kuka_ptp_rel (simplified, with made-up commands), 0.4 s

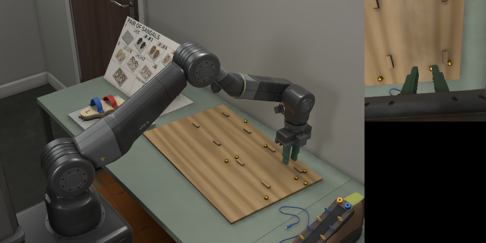R joints 10 69 41 0 70 -94, 744 -180 85, 0 1 -100, 100 -9 0, 26. Torso joints 496. Base. Camera -298 -968 1071, 50 66 -55, 79 -61 -1

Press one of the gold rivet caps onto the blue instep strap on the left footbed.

PTP_REL {A1 1.66, A2 4.10, A3 -4.27, A4 0.01, A5 0.15, A6 -1.66}
